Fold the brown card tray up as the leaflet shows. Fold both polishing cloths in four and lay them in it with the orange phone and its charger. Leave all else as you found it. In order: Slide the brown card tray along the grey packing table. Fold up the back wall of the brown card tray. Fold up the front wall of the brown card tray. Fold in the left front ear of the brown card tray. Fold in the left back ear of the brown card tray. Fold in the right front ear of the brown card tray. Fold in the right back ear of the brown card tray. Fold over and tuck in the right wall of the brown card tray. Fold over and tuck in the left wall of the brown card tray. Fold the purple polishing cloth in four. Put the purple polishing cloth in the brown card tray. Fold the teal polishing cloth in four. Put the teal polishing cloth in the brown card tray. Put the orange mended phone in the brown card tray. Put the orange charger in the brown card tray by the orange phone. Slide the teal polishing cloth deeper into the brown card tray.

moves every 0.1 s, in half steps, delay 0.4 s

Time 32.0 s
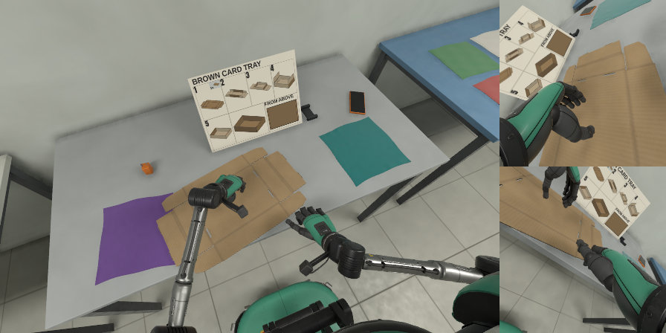C559 R538687306496599510465490593000t564595580i523580605m505584611r487579605l468569591e634645266 L479683339501600500460500408053t515487624i521420625m504419625r488419622l472417609e454646236

L493494508
L497498503500496500500
hold
hold
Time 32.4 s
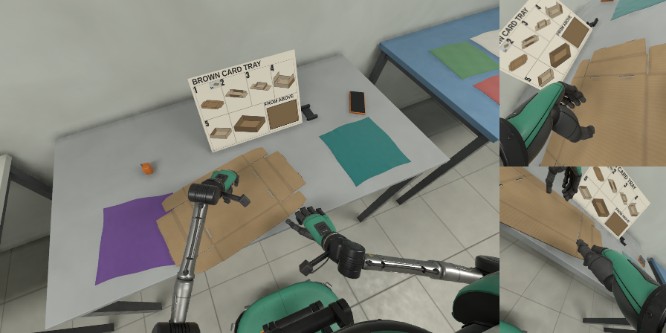C559 R538687306496599510465490593000t564595580i523580605m505584611r487579605l468569591e634645266 L476680342500600500476500403053t515487624i521420625m504419625r488419622l472417609e455646237

hold
hold
Lt505497501i500496500
Lt529484499i501481498m500488502r500496500l500499500
Lt550461487i503459489m500463499r499485500l498493498
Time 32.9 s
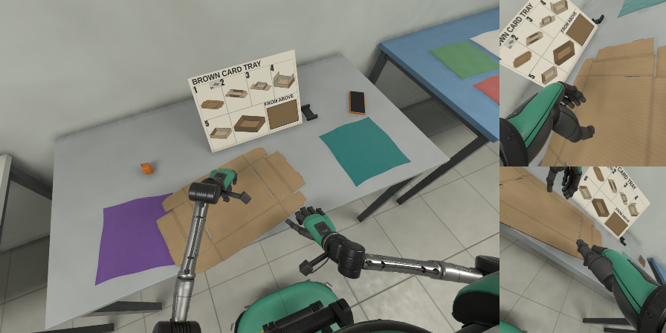C559 R538687306496599510465490593000t564595580i523580605m505584611r487579605l468569591e634645266 L475680342501600500478500402053t515487624i521420625m504419625r488419622l472417609e455646237

Lt549440469i504452481m500442487r497461494l493481493
Lt521431456i504459476m500443476r496446481l490468483
Lt491443460i503477482r496455477l491470481
Lt484468477l494481485
Lt492490492i500499499m500497497l498493493
